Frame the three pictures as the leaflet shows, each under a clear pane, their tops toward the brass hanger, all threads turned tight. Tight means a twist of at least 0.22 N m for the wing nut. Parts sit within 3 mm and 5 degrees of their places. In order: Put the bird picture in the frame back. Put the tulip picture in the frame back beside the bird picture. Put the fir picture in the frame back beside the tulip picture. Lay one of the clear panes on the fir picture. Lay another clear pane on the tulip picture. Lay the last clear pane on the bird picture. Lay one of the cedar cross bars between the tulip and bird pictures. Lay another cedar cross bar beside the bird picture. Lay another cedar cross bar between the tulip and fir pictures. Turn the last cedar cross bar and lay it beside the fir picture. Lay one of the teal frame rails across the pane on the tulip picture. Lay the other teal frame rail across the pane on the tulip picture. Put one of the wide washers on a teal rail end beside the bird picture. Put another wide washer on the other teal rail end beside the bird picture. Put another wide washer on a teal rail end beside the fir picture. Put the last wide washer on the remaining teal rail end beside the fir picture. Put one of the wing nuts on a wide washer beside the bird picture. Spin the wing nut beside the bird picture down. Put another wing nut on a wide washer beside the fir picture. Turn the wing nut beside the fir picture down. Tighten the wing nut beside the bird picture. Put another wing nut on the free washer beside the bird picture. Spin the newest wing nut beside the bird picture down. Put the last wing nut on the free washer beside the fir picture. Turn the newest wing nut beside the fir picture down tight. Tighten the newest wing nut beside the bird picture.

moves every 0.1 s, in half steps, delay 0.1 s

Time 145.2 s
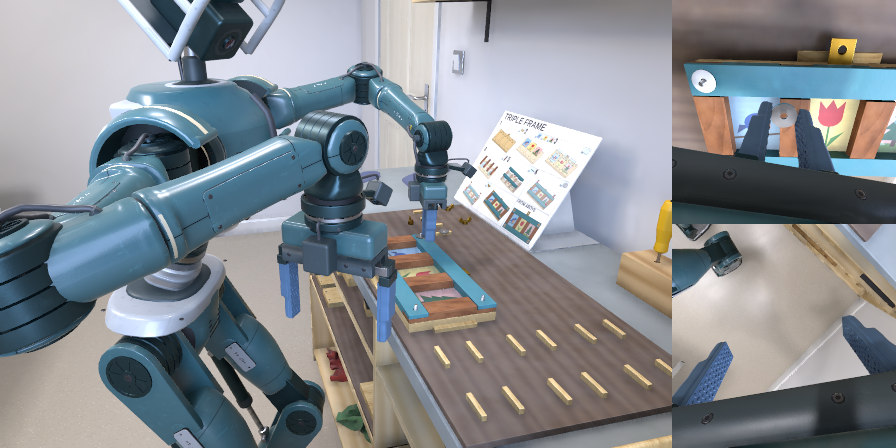C522 R496587380499600500589501455110e438547335 L543612499500600500501500400025e517536565

L482500435e524492449
L482498435e523490445
L482498435
L481500434
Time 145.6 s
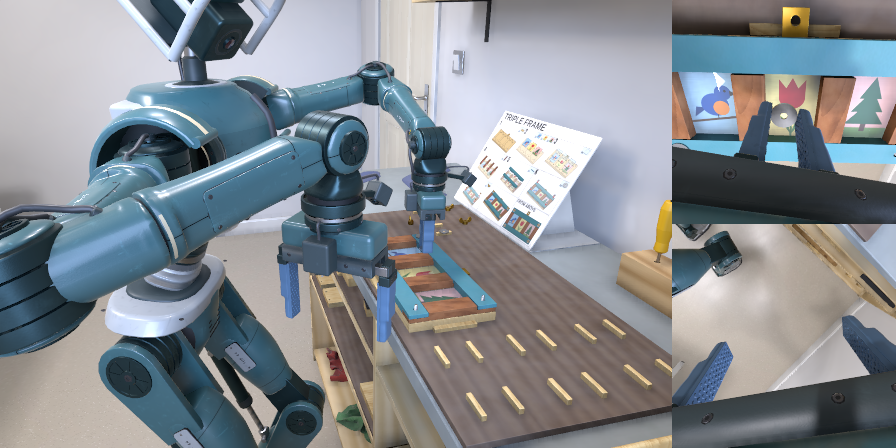C522 R496587380499600500589501455110e438547335 L540611484499600500501500400025e522535553

L482500432
L484498434499502499500
L482498435
L481498434
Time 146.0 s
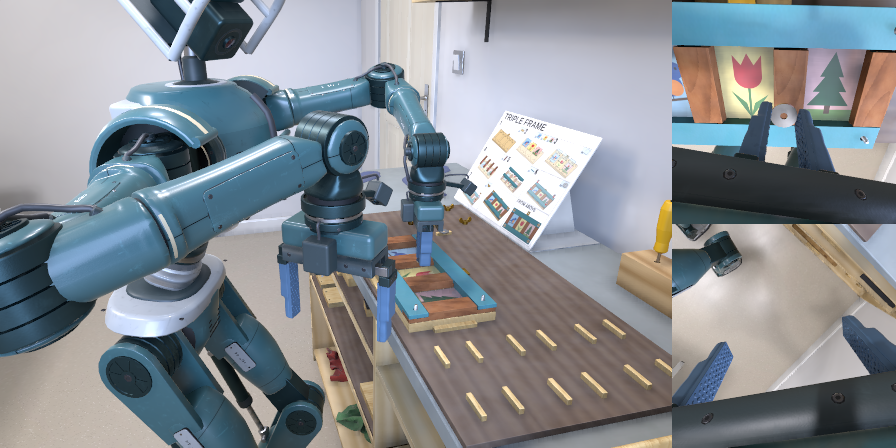C522 R496587380499600500589501455110e438547335 L536611469500600500500500400025e526535540

L481500434
L481500434
L484498434
L484498437
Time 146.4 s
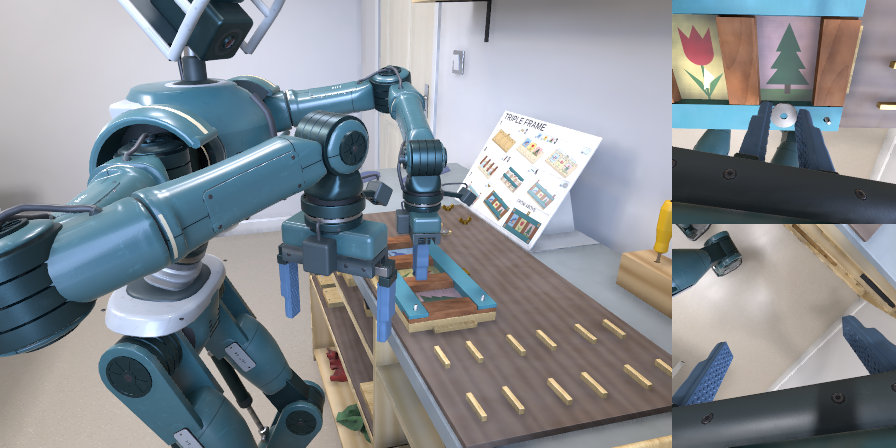C522 R496587380499600500589501455110e438547335 L532611455500600500500500400025e527536526

L485500447
L489500461
L495500480
hold
